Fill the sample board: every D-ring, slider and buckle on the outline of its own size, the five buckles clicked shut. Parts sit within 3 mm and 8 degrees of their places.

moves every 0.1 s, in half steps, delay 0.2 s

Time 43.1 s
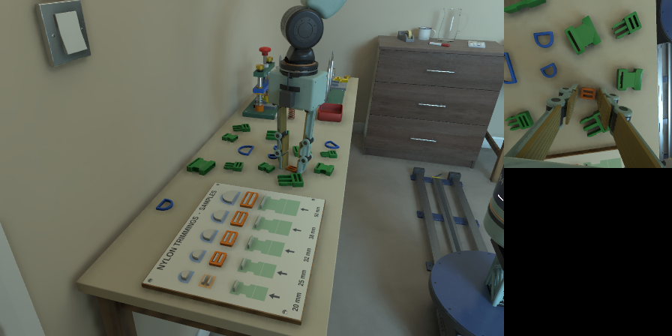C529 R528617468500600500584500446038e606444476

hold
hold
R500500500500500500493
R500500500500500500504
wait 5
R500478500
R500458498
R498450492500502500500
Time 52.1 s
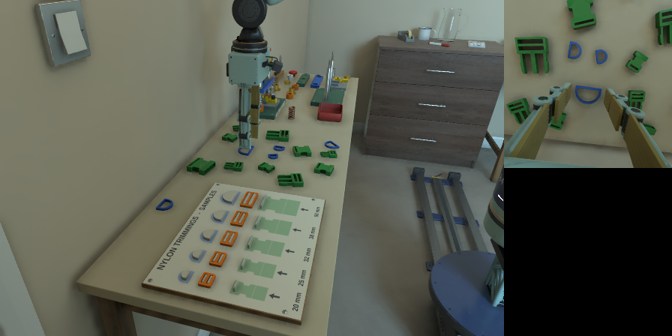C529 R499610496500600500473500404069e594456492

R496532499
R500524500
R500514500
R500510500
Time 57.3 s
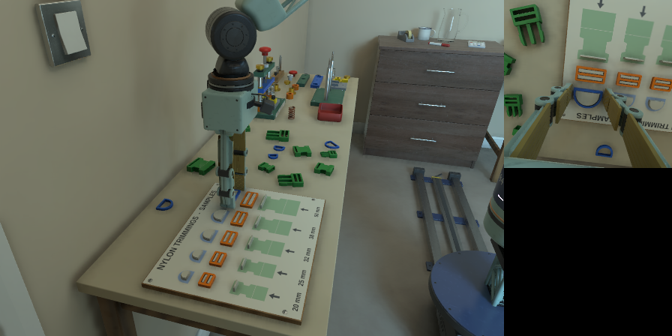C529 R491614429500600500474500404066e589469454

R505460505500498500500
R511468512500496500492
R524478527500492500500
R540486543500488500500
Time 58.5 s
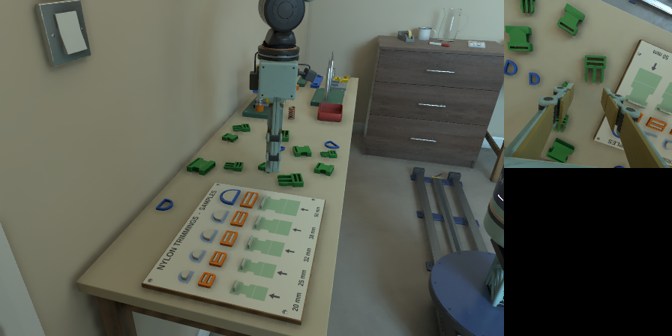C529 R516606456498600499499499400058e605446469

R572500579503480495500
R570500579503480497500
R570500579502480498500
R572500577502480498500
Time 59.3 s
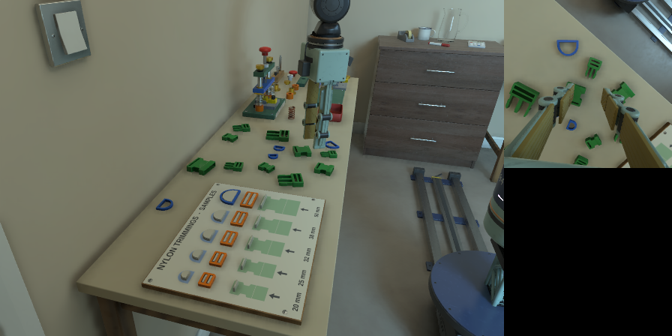C529 R546606489499600499529499404058e621431487

R556514562503488497500
R545518550
R531516532502498498500
R517510521
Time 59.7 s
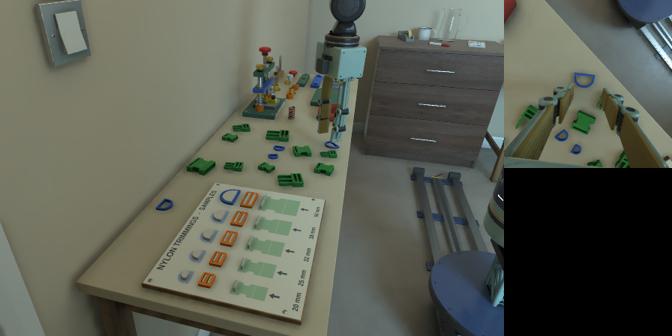C529 R559608503499600499539500408058e627427496

R506506509
hold
hold
R500500500502500498500
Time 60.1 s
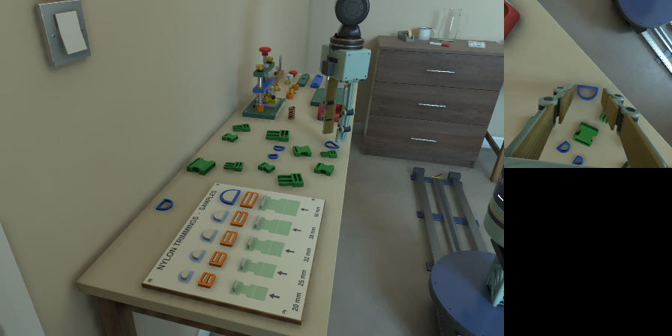C529 R563610507499600499540500408058e628427499

hold
R498508500
R498520500
R498530500
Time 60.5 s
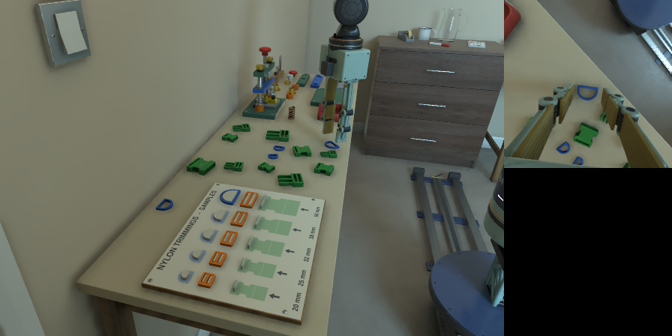C529 R563610507500600500540500408058e627427499

R500528500
R500522500
R500512500
R500506500
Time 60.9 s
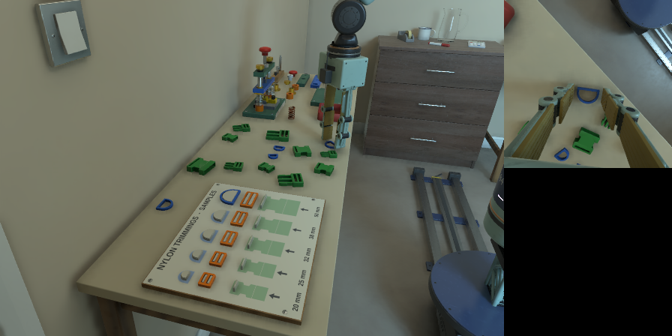C529 R562615507500600500540500408058e623430499

hold
hold
hold
R500500500500500500484
hold
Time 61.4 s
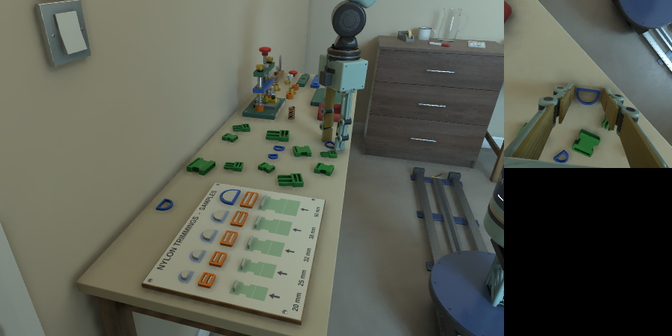C529 R562617507500600500540500408058e622431499

hold
hold
hold
hold
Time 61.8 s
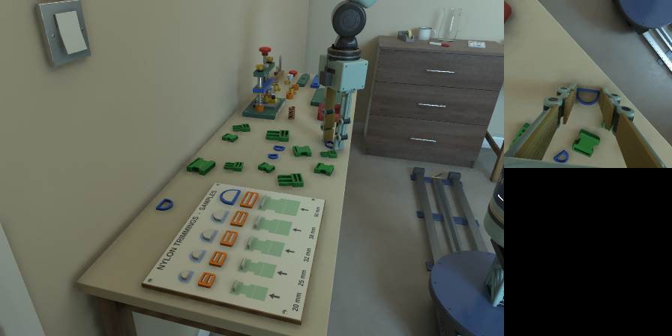C529 R562617507500600500540500408046e622431499

R500500500500500500493
R500500500500500500504
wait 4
R500478500
R500458498
R497450495500502500500
R489462486500504500500
R475474469500506498500
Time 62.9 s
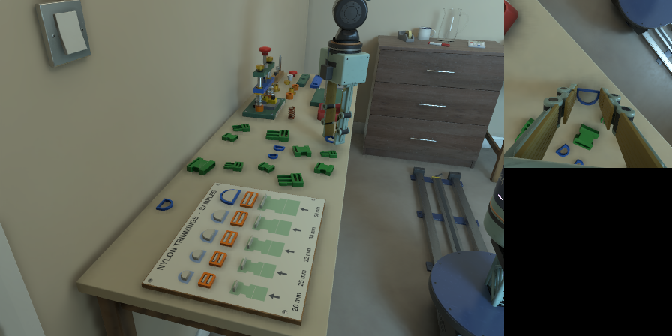C529 R562611507500600500539500408046e626428499

R461482451500510500500
R445494434500514500500
R438498419500516500500
R432502414498518500500
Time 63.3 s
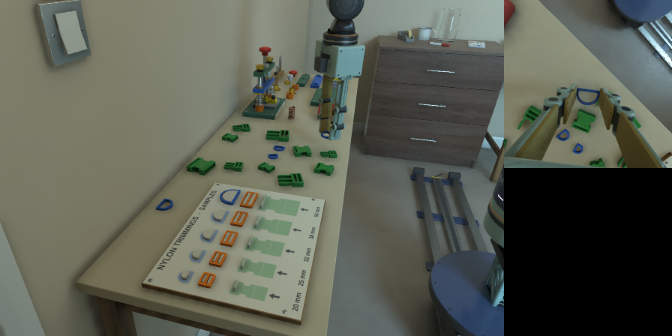C529 R556606499500600500534500406046e628426495

R430502413498518502500
R430500413497518503500
R430500413497518503500
R430500415497518503500
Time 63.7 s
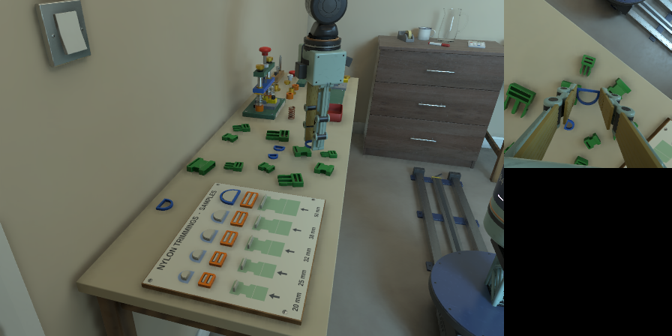C529 R542606481501600502521501402046e620432484

R430502413497518505500
R430502413497518505500
R430502415497518503500
R429502415497520503500
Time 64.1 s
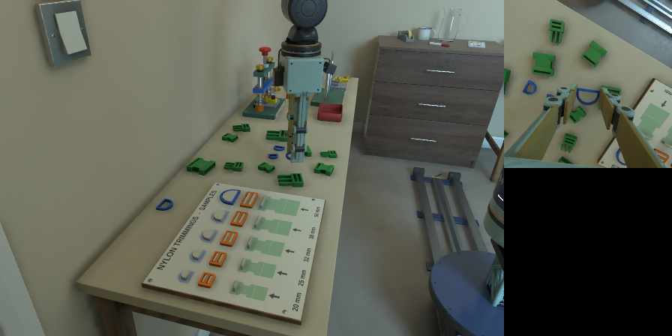C529 R527605463501600501507501400046e612439474

R430502415497518503500
R430500413497518505500
R430500413497518505500
R430502413499518504500
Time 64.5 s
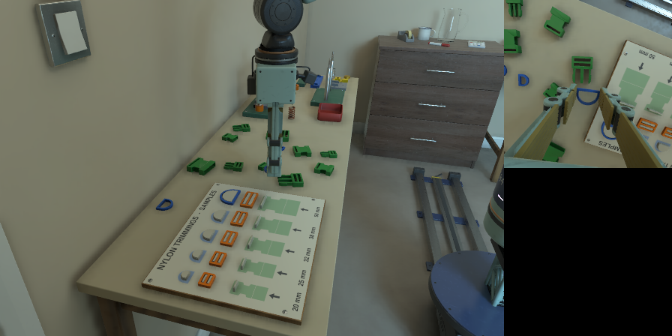C529 R513605444502600501494501400046e604448464

R430504413498518502500
R430506415497518503500
R434510420497514505500
R443514433497510505500
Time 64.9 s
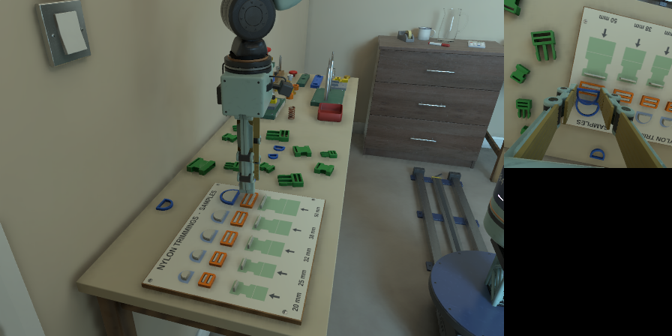C529 R498605426502600501480502402046e596459453

R454518447
R468516466
R481512479
R492506491
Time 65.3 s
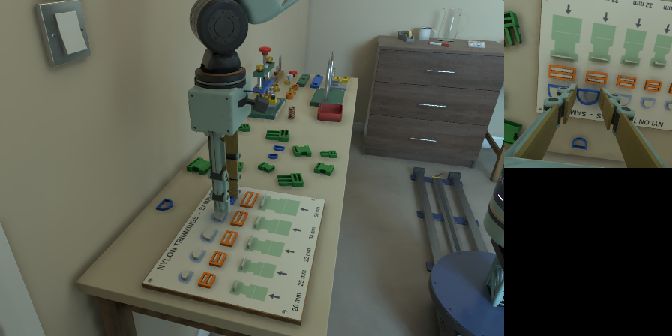C529 R488608412502600501474501403046e589473445

hold
hold
R498508500500502500500
R500516500
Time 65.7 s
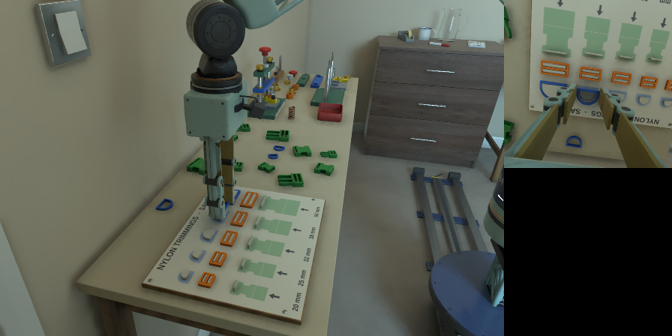C529 R486609411500600500474500403046e588475444

R500522500
R500518500
R500514500
R500510500
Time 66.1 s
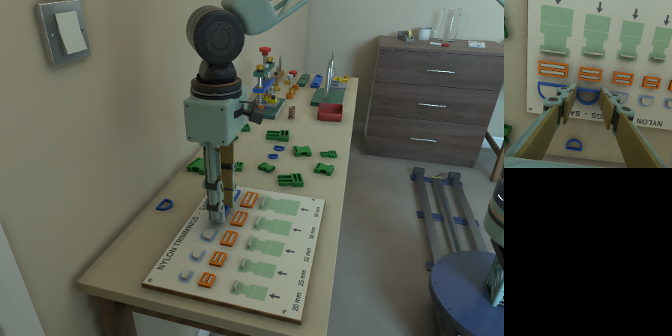C529 R486612411500600500473500404046e587476444

hold
R500502500500500500510
R500502500500500500506
hold
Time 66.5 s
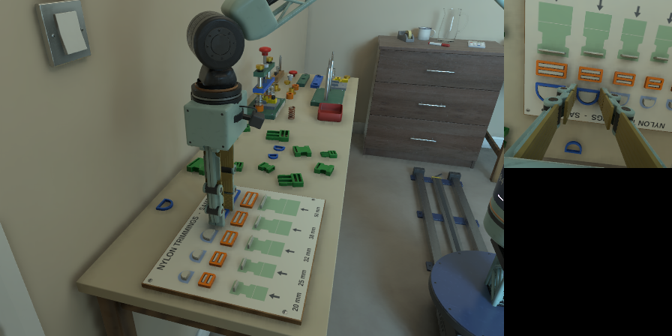C529 R486614411500600500473500404046e586477443

R500500500
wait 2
R500484500
R500468500
R495460503
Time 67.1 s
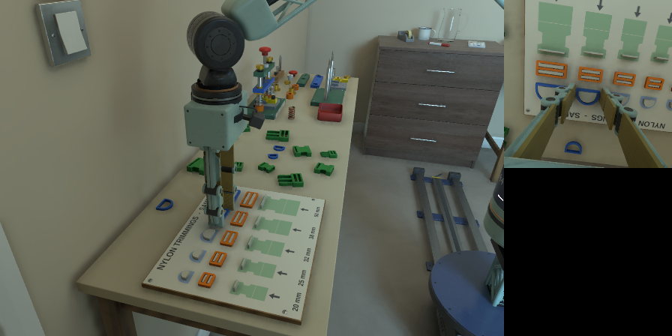C529 R486614411500600500473500404053e586477443

R487468505
R468478513500500502500
R451486521501502504500
R431496529501502506500
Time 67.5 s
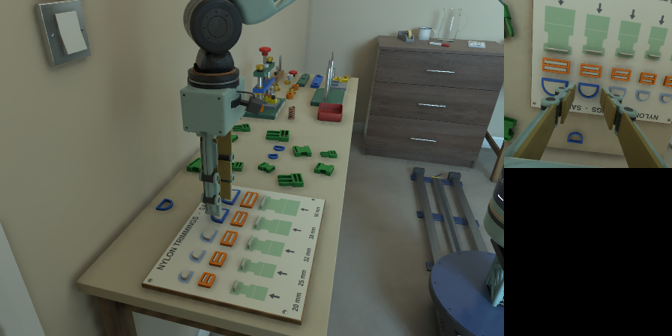C529 R484607411500600500473500404053e587475444

R417502534501502506500
R411504535502502508500
R415512533502502508500
R429516530
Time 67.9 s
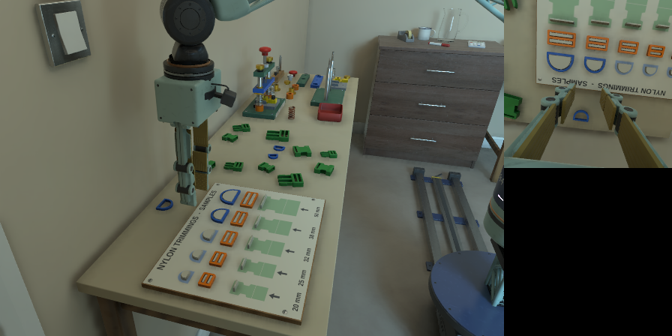C529 R469605417497600501472500404053e581484447

R440520525501500506500
R458518515
R475512507
R489508504
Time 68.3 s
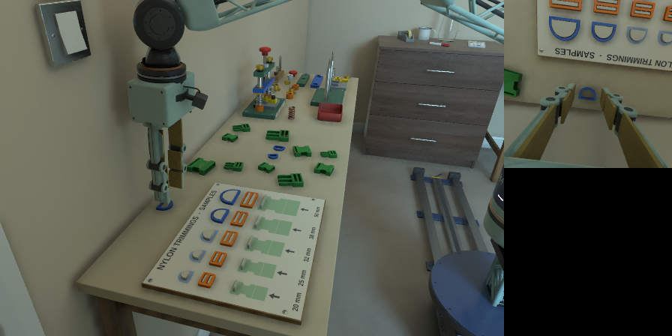C529 R455608423495600502471500404053e573500450

hold
hold
hold
R498512498
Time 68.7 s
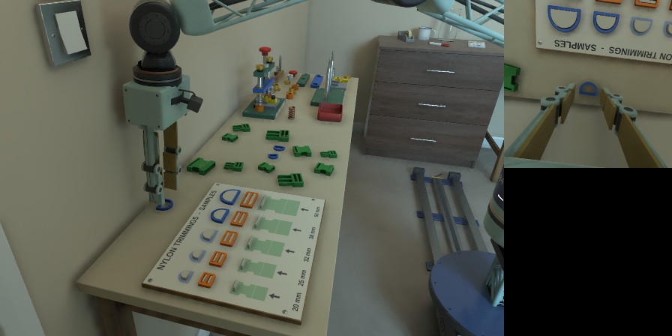C529 R453610424494600502471500404053e571504450

R499526496
R500532498
R500526500
R498516500
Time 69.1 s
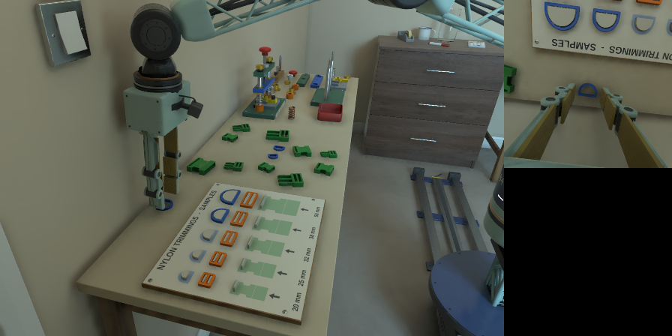C529 R453613423494600502471500404053e571505450

R500510500
hold
hold
hold
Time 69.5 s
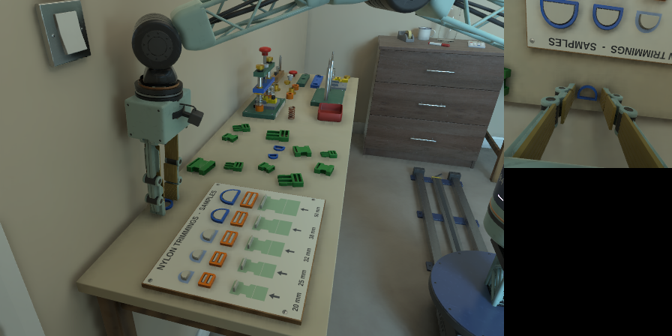C529 R453616423493600502471500404053e570506450

R500500500500502500483
hold
hold
hold
hold
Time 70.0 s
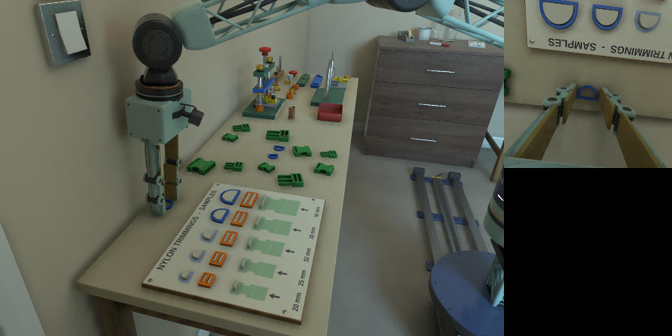C529 R453616423493600502471500404042e570506450

hold
R500480500500500500493
R500458500500498500504
R502450498500494500500
R503462495502488498500
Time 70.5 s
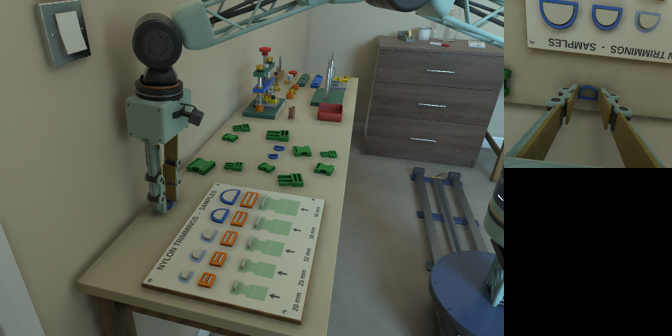C529 R453616423493600502471500404040e570506450

R509476492503476497500
R512482487503460497500
R515492483503444495500
R518498480503434495500
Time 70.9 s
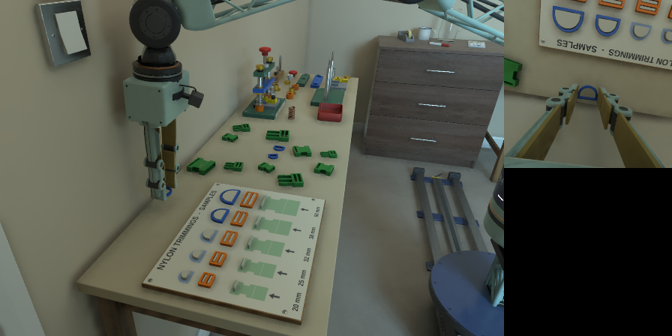C529 R453607423494600502480501402040e572502449

R522500479501430496500
R524498477501428496500
R522500477501428494500
R520502479503428495500
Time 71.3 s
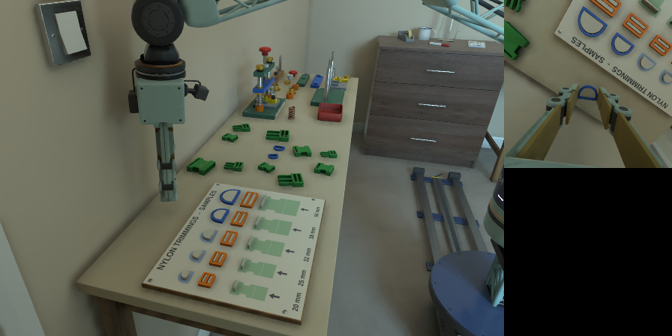C529 R457605419495600502526503403040e573500448

R519500482501428496500
R520500479501428496500
R520500479499428496500
R522500477499428496500
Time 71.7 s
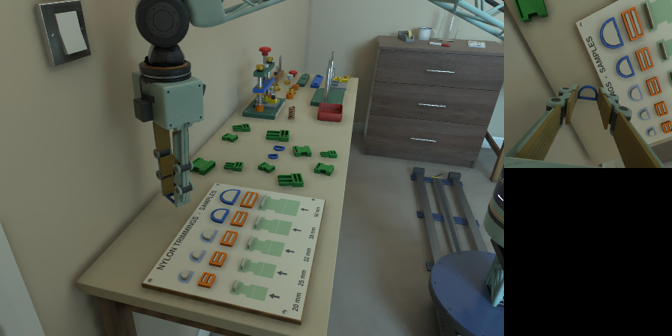C529 R462606414497600501572503430040e575498445

R520498477499428496500
R522500477499426496500
R522500479499426496500
R520500479497428497500
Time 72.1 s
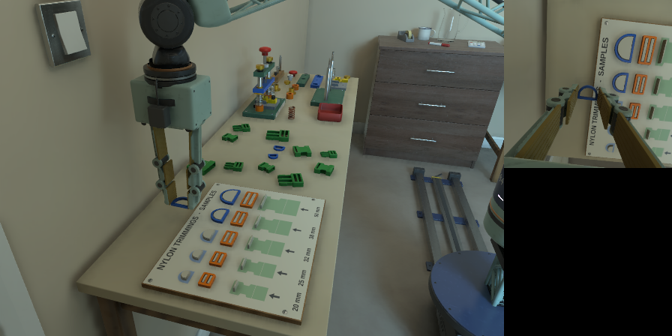C529 R466606409500600500597500477040e576496443

R520500479497428497500
R520500479497428497500
R522500477497428497500
R520500477497428497500
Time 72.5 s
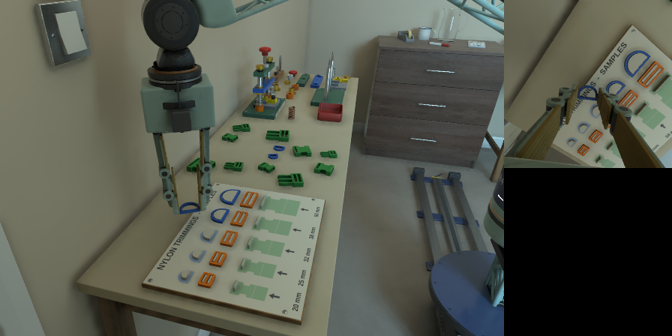C529 R470606405502600499595498531040e578494441

R520500477495428497500
R520500479495430497500
R520504479495436497500
R520506479495446497500
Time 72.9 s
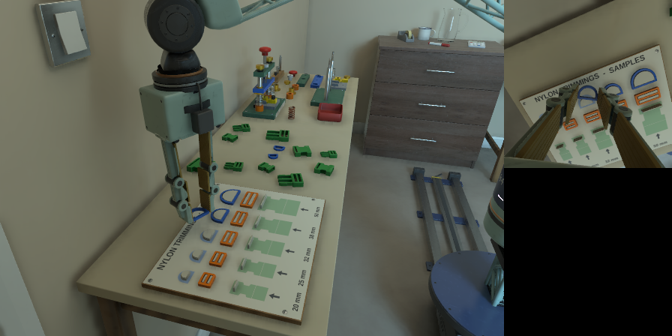C529 R475606400504600499566498575040e579493438

R517512482498462498500
R514514487498478498500
R508514490500488500500
R505510495500496500500
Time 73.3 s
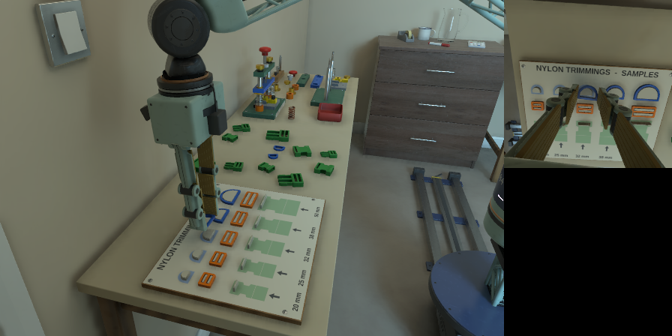C529 R479607396506600499532499595040e581492436

hold
hold
hold
R500510500
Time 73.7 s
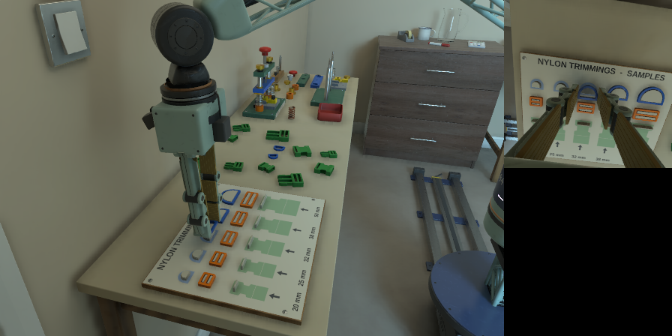C529 R480609395506600499527499596040e581492435

R502518500
R502522500
R500516500
R498512500
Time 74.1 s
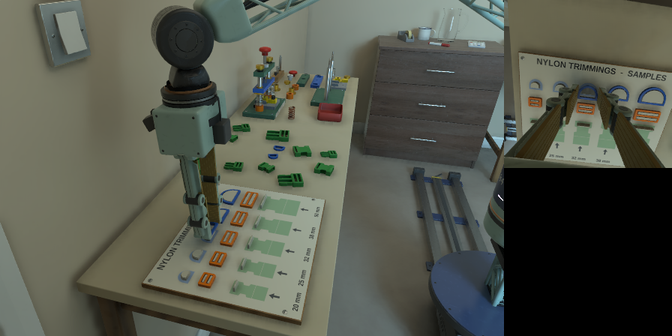C529 R480611395507600499527499596040e581492435

R500510500
hold
R500502500500500500510
R500502500500500500506
